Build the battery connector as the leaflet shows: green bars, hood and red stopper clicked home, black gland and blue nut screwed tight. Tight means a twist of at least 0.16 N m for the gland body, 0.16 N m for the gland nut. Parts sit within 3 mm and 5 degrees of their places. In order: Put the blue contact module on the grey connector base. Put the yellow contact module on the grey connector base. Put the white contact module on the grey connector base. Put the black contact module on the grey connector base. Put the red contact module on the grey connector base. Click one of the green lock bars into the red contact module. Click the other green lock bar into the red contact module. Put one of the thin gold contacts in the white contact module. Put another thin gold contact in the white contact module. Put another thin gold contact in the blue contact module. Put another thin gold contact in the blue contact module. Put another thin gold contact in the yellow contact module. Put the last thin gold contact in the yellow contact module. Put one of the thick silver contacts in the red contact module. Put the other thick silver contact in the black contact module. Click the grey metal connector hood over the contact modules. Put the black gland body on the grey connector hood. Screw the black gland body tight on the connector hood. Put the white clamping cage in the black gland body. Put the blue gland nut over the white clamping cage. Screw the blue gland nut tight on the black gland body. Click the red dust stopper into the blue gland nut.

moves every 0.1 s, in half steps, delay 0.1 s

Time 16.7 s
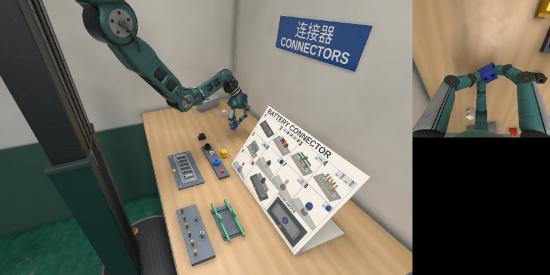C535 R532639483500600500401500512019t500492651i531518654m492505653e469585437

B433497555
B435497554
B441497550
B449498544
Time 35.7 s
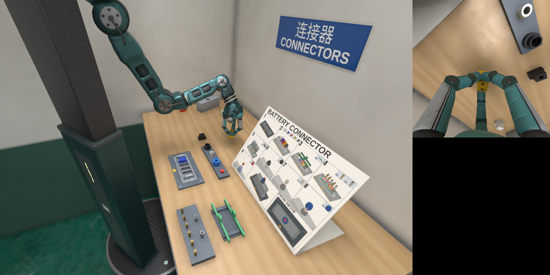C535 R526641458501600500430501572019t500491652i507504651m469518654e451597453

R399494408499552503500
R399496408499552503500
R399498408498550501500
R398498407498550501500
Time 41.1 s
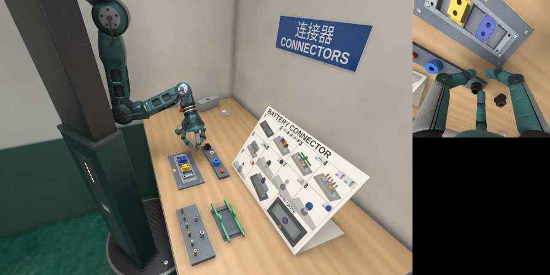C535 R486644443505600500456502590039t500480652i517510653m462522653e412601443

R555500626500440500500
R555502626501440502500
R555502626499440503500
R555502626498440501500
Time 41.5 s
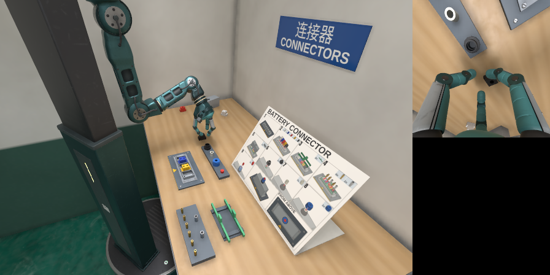C535 R498644469503600500422503563039t500480652i517510653m462522653e425602446

R555502626500440500500
R555502626501440502500
R557502626501440502500
R557502626501440502500
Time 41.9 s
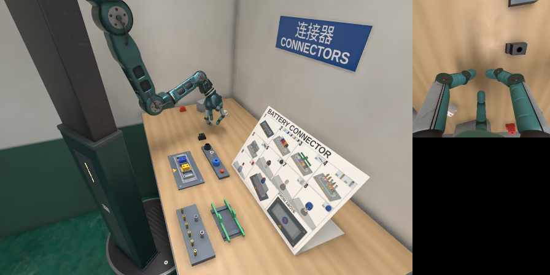C535 R509644496502600499403502524039t500480652i517510653m462522653e439599458

R557504626501440502500
R557506626501440502500
R556506624503440501500
R554508618503444501500
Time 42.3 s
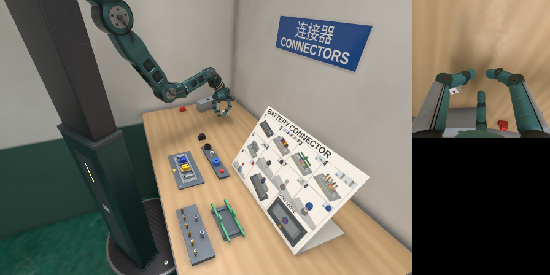C535 R521646522500600499402500481039t500480652i517510653m462522653e453592472

R541508587502458499500
R528506553502474499500
R514506524502488499500
R507502510502494499500
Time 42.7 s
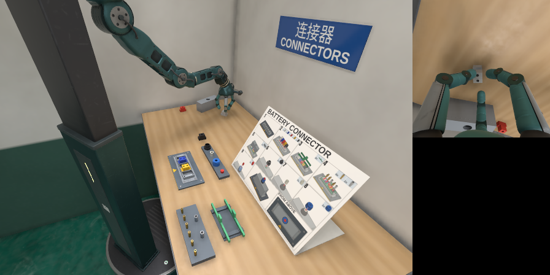C535 R528647538500600499410499456039t500480652i517510653m462522653e465580485

hold
hold
hold
hold
hold
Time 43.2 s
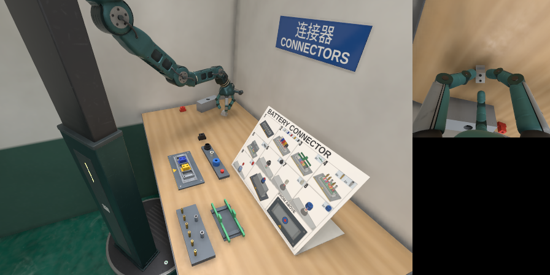C535 R528647539500600499411500454039t500480652i517510653m462522653e466578486

R505504497
R510506498502502499500
R508506498
R504504500
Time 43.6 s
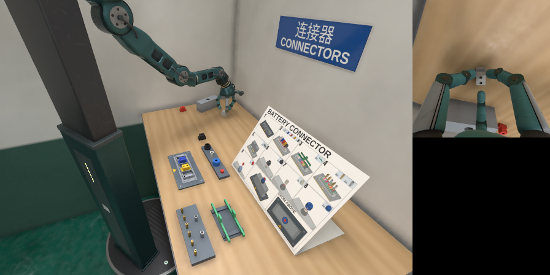C535 R529648538500600500411500455039t500480652i517510653m462522653e466578486

R502504499
R500506500
R500514500
R500520500
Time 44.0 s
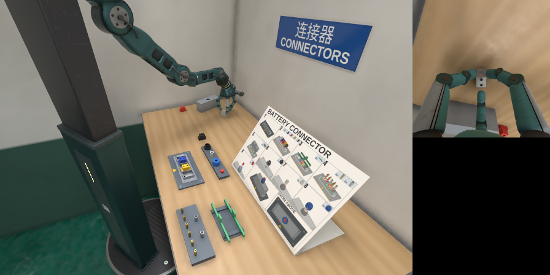C535 R530650538500600500411500455039t500480652i517510653m462522653e467577486

R500518500
R500512500
hold
hold
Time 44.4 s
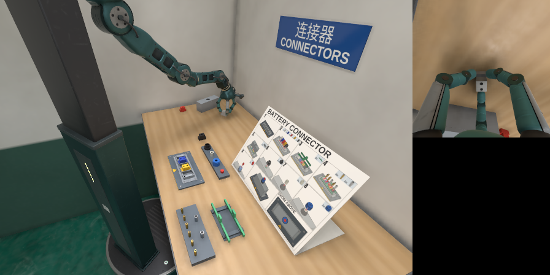C535 R530653538500600500411500455039t500480652i517510653m462522653e468576487

hold
Rt500506501i496497500m507496500
hold
Rt500507500i496497500m507496500
Rt500506499i495497500m507496500
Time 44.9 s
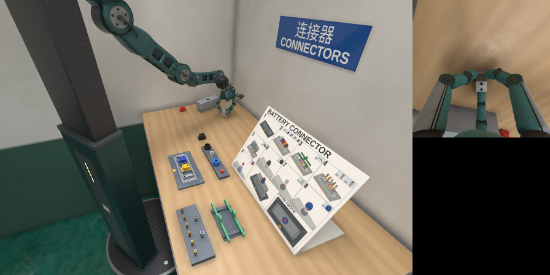C535 R530653538500600500411500455031t500484653i514508653m466520653e468576487

hold
Rt500505499m507496499
Rt500506498i496498499m509495498
Rt500507497i494497498m510494497
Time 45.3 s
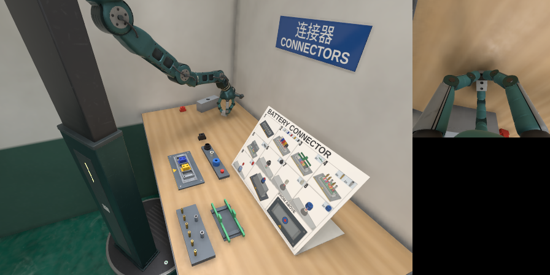C535 R530653538500600500411500455023t500489653i511506653m469518653e468576487

Rt500507497i493496497
Rt500507496i493496496
hold
hold
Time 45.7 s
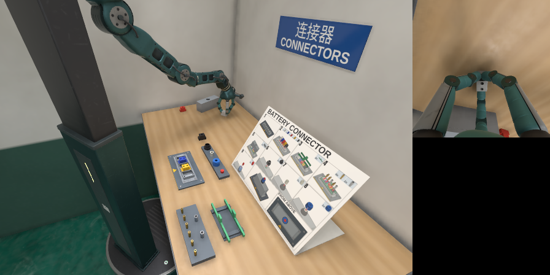C535 R530653538500600500411500455019t500491652i508504652m469518653e468576487

R500494500
R500488500
R500482500
R500480500
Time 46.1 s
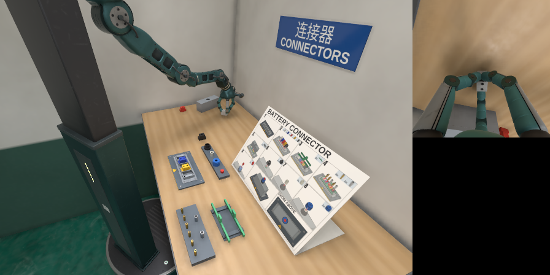C535 R530651538500600500411500455019t500491652i507504652m469518653e467577487

R500484500
hold
hold
hold
B497500501
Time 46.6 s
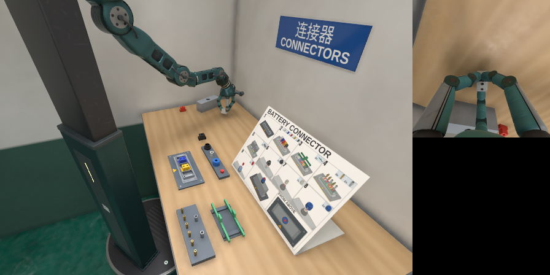C535 R530649538500600500411500455019t500491652i507504652m469518653e467578486

B488500505
B475500511
B462499519
B451499526
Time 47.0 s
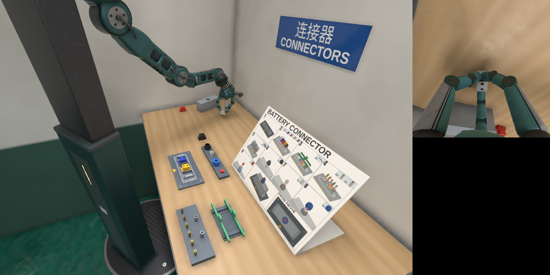C535 R527650536500600500411500455019t500491652i507504652m469518653e464577482

R494494496502498499500 B442498528
B437498529
B435498530
B435498529
